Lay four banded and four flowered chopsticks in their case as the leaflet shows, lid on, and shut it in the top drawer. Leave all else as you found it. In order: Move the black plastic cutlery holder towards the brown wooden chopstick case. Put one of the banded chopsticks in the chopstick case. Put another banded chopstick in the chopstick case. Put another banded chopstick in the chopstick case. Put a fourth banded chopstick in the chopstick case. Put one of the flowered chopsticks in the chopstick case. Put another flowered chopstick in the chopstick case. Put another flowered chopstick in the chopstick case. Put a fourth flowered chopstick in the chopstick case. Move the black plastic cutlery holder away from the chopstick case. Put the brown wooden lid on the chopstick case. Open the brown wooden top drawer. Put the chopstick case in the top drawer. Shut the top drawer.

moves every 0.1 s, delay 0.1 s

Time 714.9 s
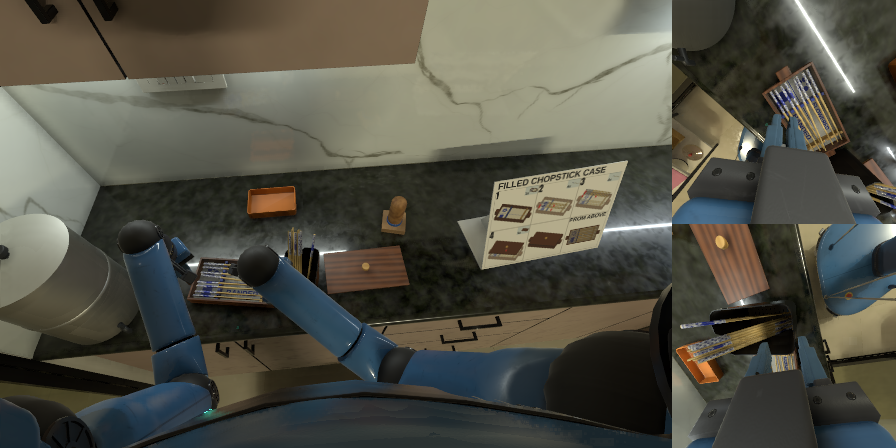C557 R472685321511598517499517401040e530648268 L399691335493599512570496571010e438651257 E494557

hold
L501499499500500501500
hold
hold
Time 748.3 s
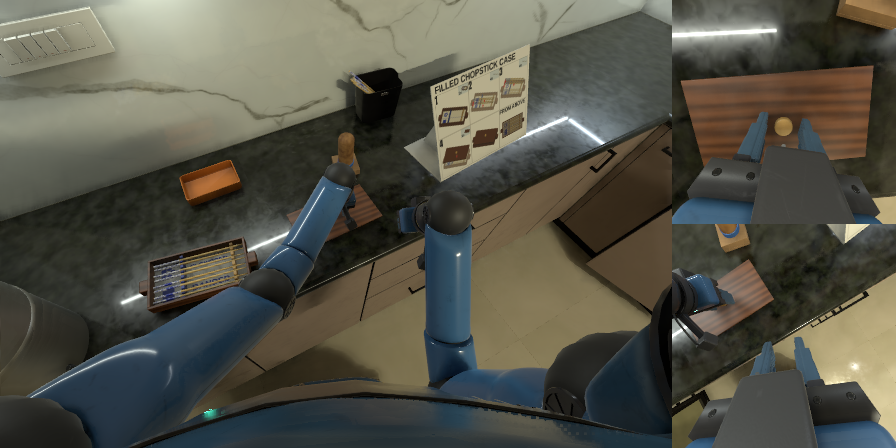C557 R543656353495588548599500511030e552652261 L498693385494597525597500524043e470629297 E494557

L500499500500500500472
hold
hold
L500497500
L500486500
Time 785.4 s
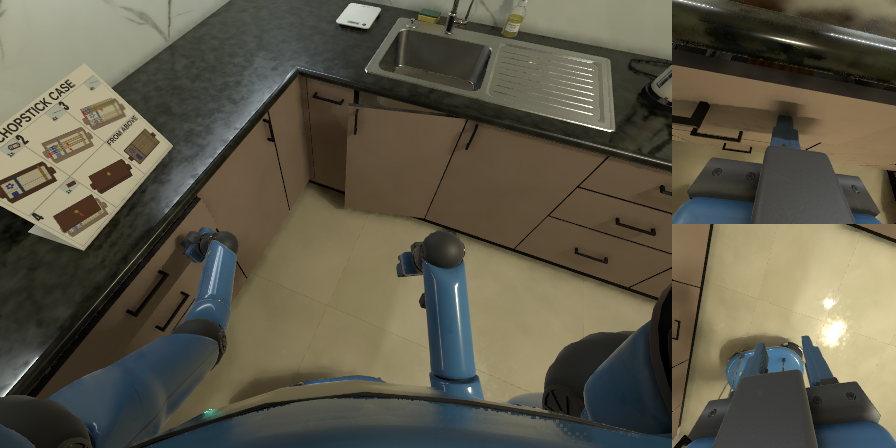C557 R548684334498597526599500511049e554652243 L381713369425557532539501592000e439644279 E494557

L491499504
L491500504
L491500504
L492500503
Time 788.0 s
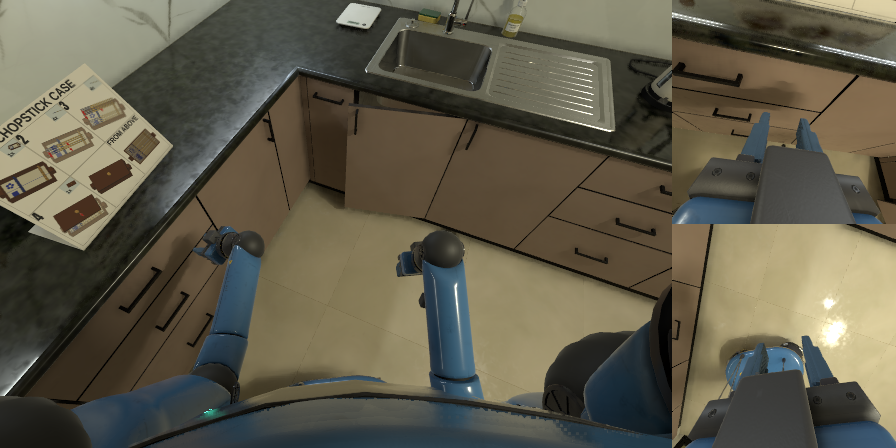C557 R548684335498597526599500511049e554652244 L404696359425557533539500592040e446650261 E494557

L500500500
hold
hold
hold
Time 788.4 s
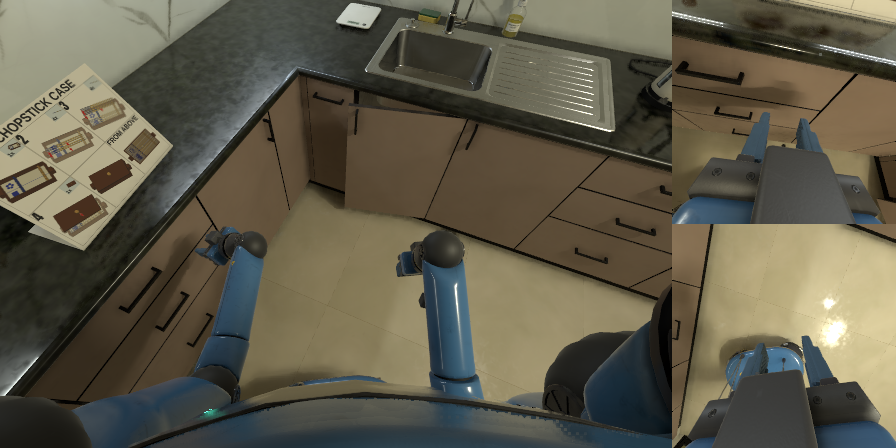C557 R548684334498597526599500511049e554652243 L405696358424557532539500592040e447650260 E494557

hold
hold
hold
hold
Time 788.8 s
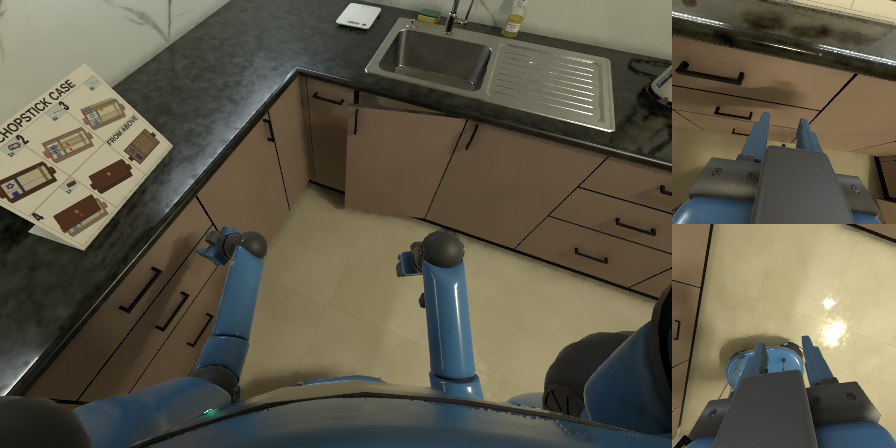C557 R548684335498597526599500511049e554652243 L405696358424557532539500592040e447650260 E494557

hold
hold
hold
hold
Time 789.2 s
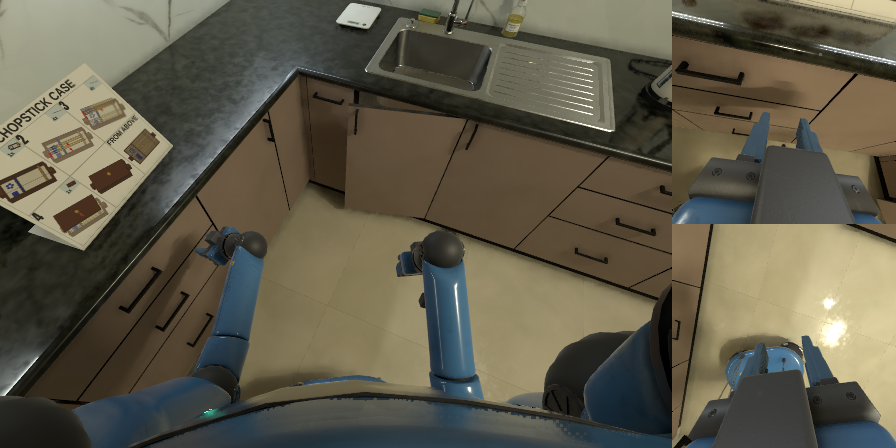C557 R548684334498597526599500511049e554652243 L405696358424557532539500592040e447650260 E494557

done
